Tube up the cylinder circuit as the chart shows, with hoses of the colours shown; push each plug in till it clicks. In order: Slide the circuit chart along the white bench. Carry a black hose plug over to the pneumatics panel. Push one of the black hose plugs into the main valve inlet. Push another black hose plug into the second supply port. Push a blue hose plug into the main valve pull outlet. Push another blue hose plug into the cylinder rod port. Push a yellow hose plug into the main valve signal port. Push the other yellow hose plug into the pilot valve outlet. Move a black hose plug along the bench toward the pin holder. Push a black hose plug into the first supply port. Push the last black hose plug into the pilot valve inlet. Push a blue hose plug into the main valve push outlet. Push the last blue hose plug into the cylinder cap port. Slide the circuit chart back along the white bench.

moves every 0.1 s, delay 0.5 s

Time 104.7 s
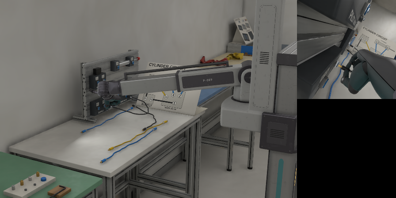C516 R445684859490594533545475586000t518537603i519557604m507533570r492529564l483531556e465641812

hold
hold
hold
hold
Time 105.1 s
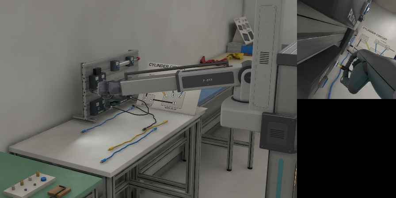C516 R446684859490594533545475586000t519537603i522558604m507532569r492529563l483531556e465641812

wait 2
R502499501
R502499502
hold
R499500502
R498500502
hold
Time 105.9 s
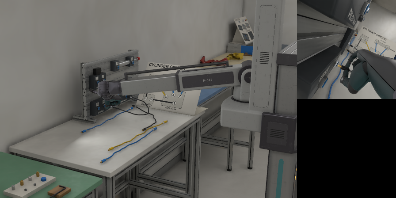C516 R446684859490594533545475586000t519537603i522558604m507532569r492529563l483531556e466641812

R499500502
R499500502
R498500502t502508496i499490493m500501501
hold
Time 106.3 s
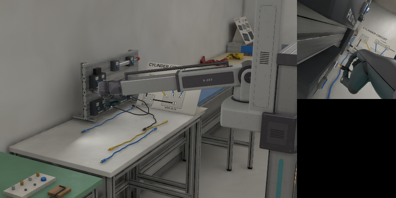C516 R446684859490594533545475586000t519537603i522558604m507532569r492529563l483531556e466640813

Rt503509495i500489493
R499500502t503511494
Rt503513492i503487491
Rt503515491i500484488
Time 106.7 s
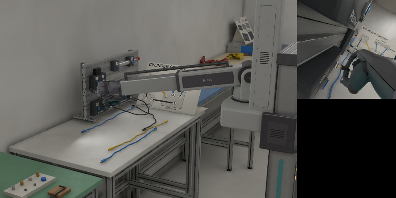C516 R445684859490594533545475586000t519537603i522558604m507532569r492529563l483531556e465641813

Rt503517489i501483486
Rt503519488
Ri504483487
hold
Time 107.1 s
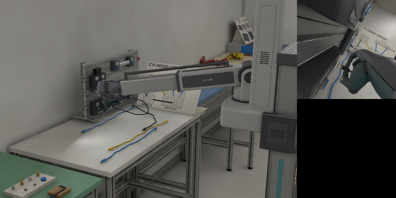C516 R445684859490594533545475586000t519537603i523557604m507533570r492529563l483531556e465641813

hold
R501500501
R502500500
R503500500t502517489i504484489
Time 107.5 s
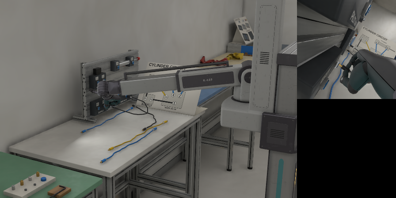C516 R445684859490594533545475586000t520537603i519557603m507533570r492529563l483531556e465641813

R503500499t501512493i502488493m500499499l501500500
Rt501508496i502493496
hold
Ri500491494l501500501
hold
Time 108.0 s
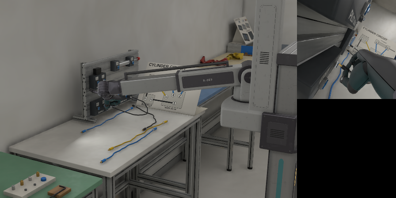C516 R446684859490594533545475586000t520537603i519557603m507533570r492529563l483531556e465641813

hold
hold
hold
hold
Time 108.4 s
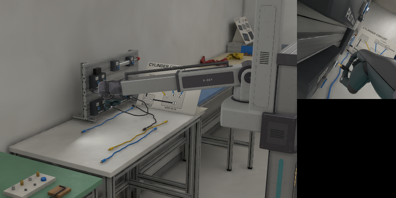C516 R446684859490594533545475586000t520537604i521558604m507532569r492529563l483531555e466641812

hold
hold
hold
hold
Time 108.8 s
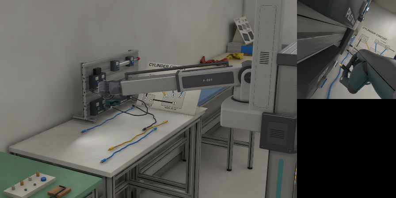C516 R446684859490594533545475586000t521537604i519558604m507532569r492529563l483531556e466641812

hold
Rt499508495m500501501
R500499501499500497500
R500499501497500492500
R500500501495500489500
R500500501494500489500
R500500501495500491500
R500499501
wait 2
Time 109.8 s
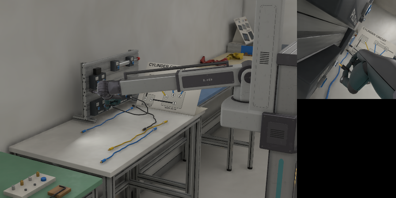C516 R446684859496595531543474586000t520537603i519558604m507533570r492529563l483531556e464640813

hold
hold
hold
hold
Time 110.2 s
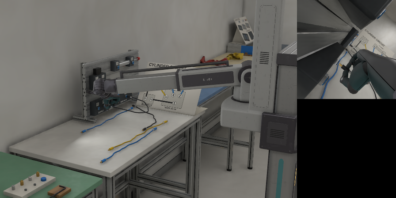C516 R447684858507597525540474588000t520537603i519558604m507533570r492529563l483531556e459639815

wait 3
R499500502
R497500502
R497500502
R498500502
R499500502
R499500502
R499500502
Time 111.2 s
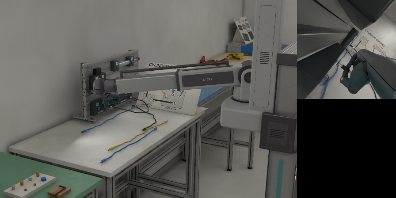C516 R446684858507597525540474588000t520537603i519558604m507533570r492529563l483531556e459639815

R499500502
hold
Rt499509495i502490493
R499500501t500511494i503488492
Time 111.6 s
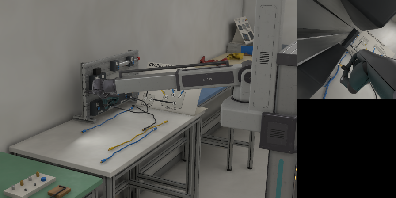C516 R445684859507597525540474588000t520537603i519558604m507533570r492529563l483531556e458639816

Rt500513492i503486490
Rt501511494i503488492
Rt501512492i503486490
Rt501515490i504484488
R499500501502500504500t501517489i504482487
R499500501504499509500t501518488i504482485
